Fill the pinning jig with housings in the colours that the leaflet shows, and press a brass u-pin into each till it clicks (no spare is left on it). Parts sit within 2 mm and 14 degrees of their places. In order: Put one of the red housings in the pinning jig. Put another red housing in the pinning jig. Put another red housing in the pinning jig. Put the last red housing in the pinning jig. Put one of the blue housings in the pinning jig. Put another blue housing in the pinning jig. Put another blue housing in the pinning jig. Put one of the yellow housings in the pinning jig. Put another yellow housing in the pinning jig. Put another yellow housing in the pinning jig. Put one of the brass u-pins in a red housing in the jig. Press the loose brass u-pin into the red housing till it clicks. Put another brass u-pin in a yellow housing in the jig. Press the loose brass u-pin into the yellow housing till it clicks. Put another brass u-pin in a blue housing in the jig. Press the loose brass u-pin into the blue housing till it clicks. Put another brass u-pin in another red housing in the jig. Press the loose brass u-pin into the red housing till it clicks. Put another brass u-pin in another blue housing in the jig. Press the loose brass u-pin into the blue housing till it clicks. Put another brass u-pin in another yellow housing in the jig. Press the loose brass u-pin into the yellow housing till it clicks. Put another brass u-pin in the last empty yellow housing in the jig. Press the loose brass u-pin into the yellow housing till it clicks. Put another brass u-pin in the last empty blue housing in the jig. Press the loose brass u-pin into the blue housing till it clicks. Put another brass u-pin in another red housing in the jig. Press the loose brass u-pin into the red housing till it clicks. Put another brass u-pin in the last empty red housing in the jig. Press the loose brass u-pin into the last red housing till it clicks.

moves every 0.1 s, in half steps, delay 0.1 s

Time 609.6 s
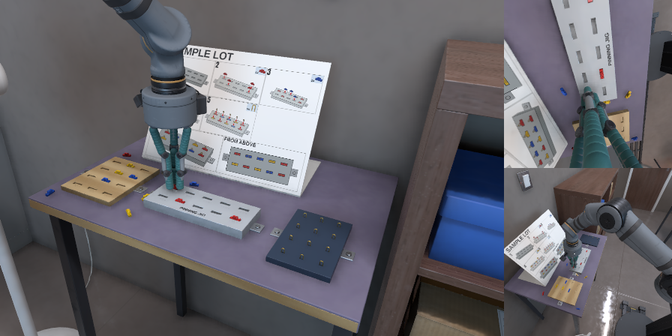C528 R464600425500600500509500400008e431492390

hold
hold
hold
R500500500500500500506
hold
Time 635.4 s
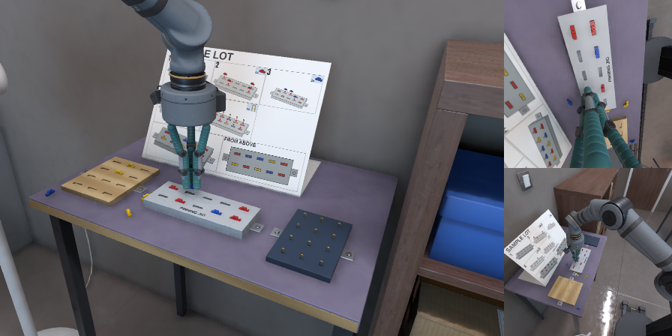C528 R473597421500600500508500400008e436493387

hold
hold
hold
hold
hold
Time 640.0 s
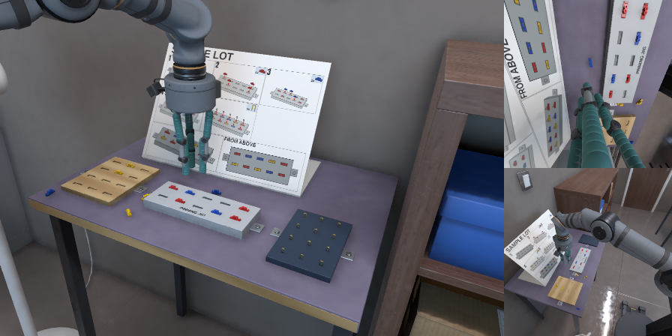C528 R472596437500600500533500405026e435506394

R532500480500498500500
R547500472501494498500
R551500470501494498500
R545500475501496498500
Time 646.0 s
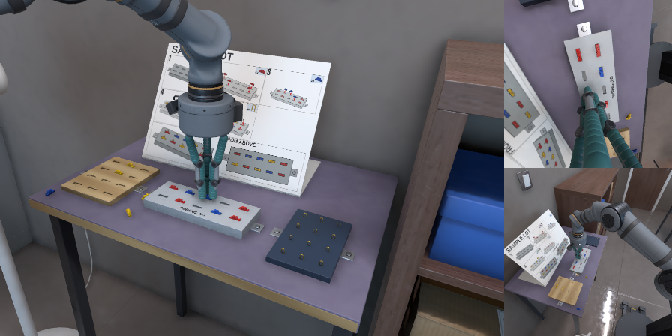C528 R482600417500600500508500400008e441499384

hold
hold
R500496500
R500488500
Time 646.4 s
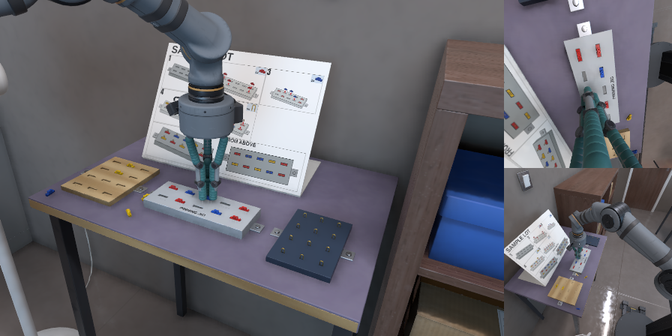C528 R482600417500600500509500400008e441499384

R499488502
R499492502
R500498500
R500502500
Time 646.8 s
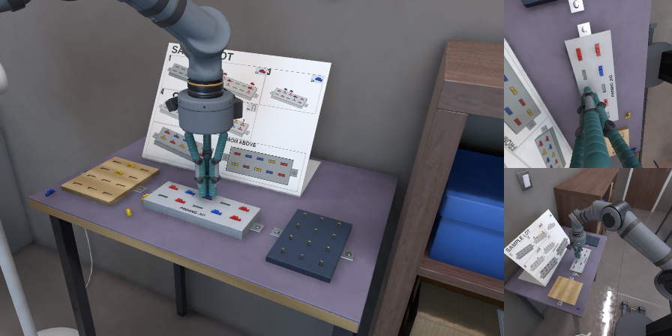C528 R482598417500600500509500400008e441498384

R500506500
R500506500
R500506500
R500506500
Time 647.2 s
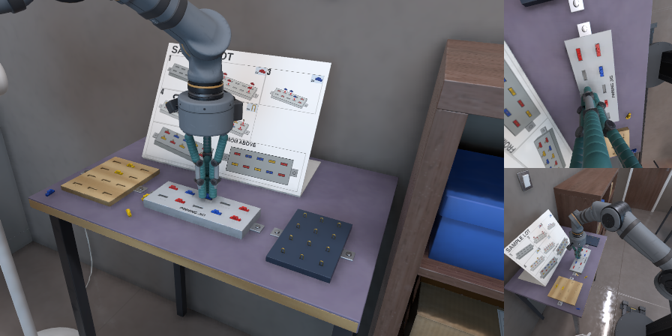C528 R482599417500600500508500400008e441499384

R500506500
R500506500
hold
hold
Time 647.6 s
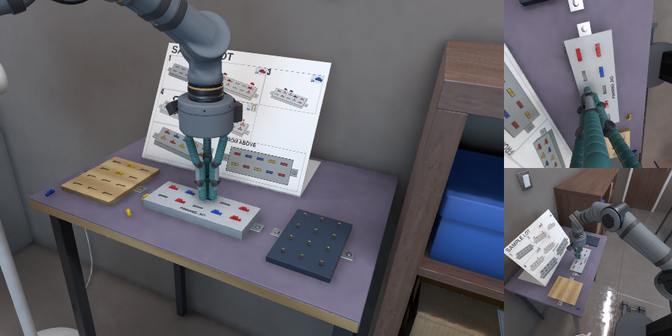C528 R482600417500600500508500400008e441499384

hold
R500502500500500500507
hold
hold
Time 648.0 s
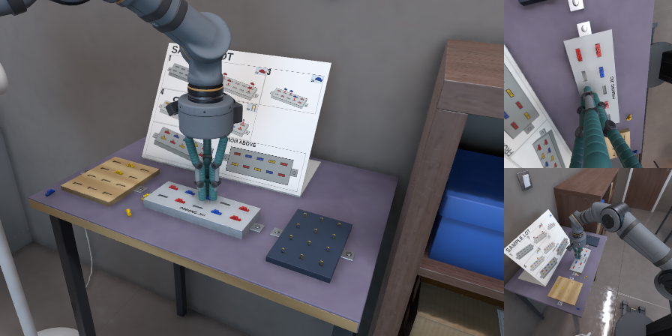C528 R482601417500600500508500400012e441499384

hold
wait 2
R500492500
R499482502500500500511
R496478502
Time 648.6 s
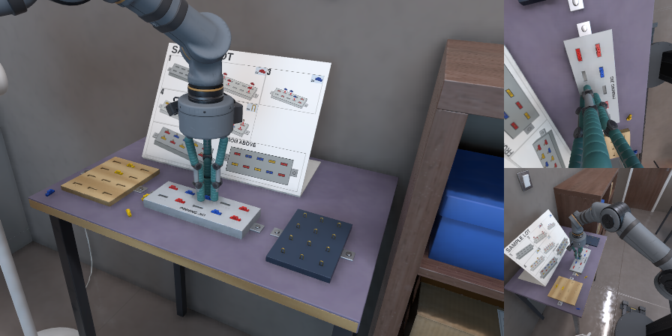C528 R482600417500600500508500400015e441499384

R491478505
R469486516
R442494529
R413498545
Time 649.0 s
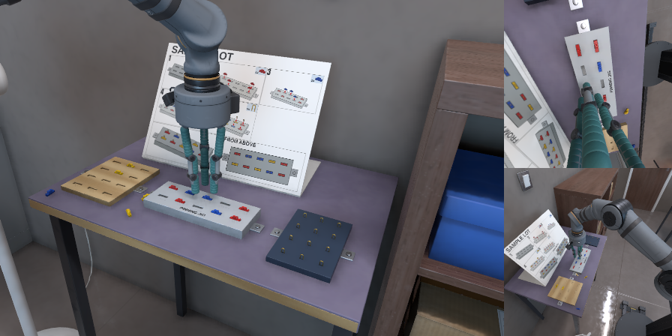C528 R479596418500600500508500400026e438495385

R394500552
R386500556500500500500
R385500557
R387500554
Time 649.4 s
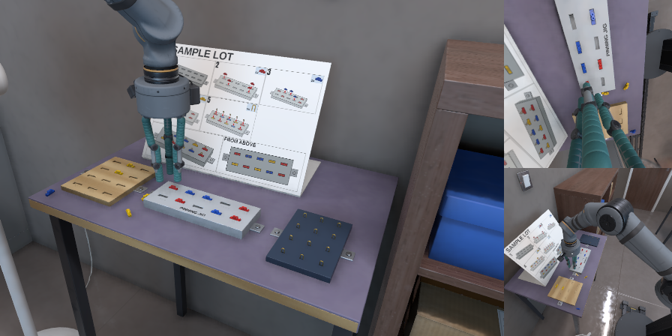C528 R457596429500600500508500400026e424489393

R395500551
R412500544
R429500535
R455500523
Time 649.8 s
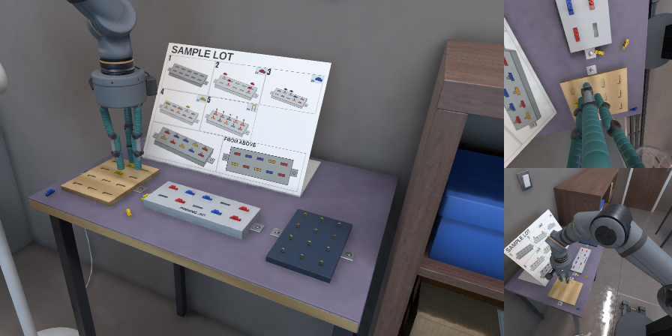C528 R435596440501600500508500400026e408487400

R477500512
R492502504
R499504502
hold
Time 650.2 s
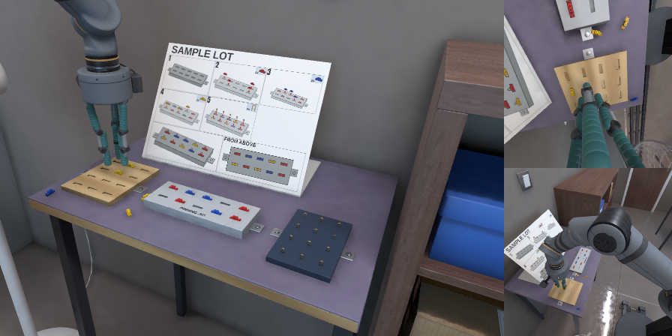C528 R428596443500600500508500400026e404487402

hold
R500500500
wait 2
R504504498500500500489
R505508497
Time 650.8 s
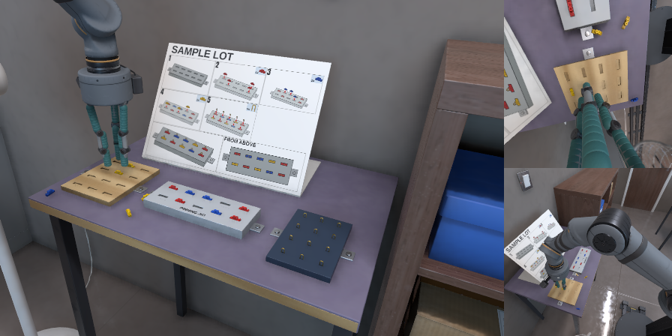C528 R428596443500600500509500400026e404488402

R507514498
R504516498
R503518500
R501518498
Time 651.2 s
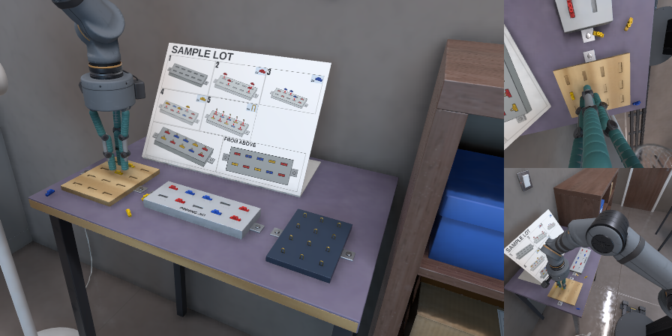C528 R429599443500600500509500400015e405489402

R501512498
R500506500
R500504500
R500504500
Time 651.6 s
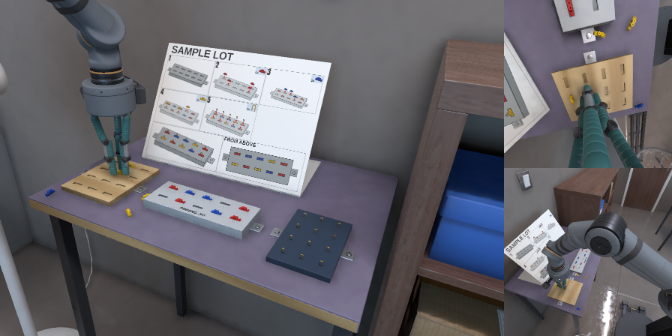C528 R429602443500600500509500400015e406491403

hold
hold
R500500500500500500492
hold
hold
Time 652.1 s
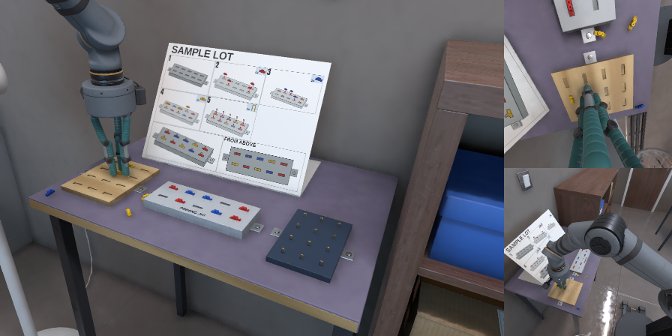C528 R429602443500600500509500400015e406491403

hold
hold
hold
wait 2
R500492500
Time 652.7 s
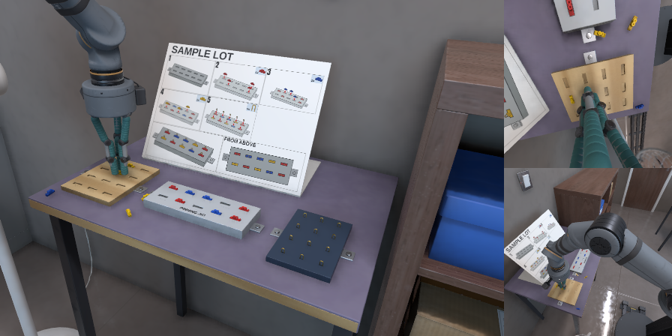C528 R429602443500600500509500400008e406491403

R500482500
R503474497
R508472494
R525478479
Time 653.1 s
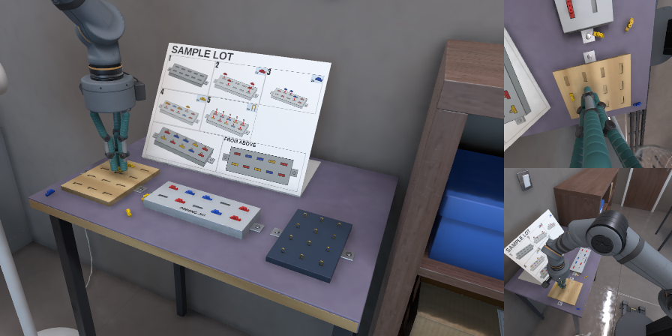C528 R430599443500600500509500400008e406489402

R546488460
R569496443
R582500430
R586500428
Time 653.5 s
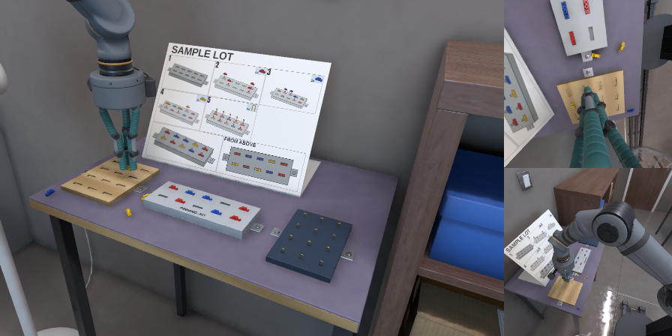C528 R441596433500600500509500400008e415485395

R580500432
R565500444
R546500460
R529502477
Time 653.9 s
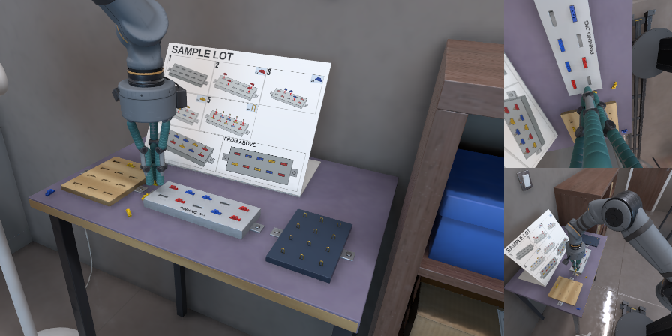C528 R456596421500600500509500400008e424484388

R516504487
R507508495
R501508498
hold
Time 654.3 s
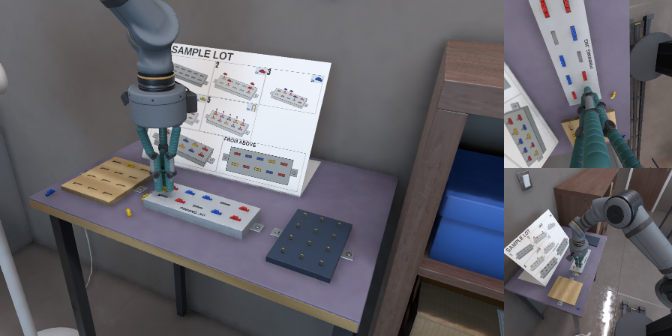C528 R460597417500600500509500400008e427485386

hold
hold
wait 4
R500506500
R500510500
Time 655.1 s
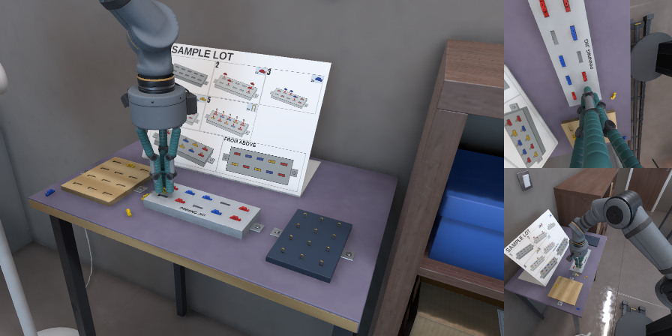C528 R460597417500600500509500400008e427485387

R499510502
R499508502
R500506500
R500506500
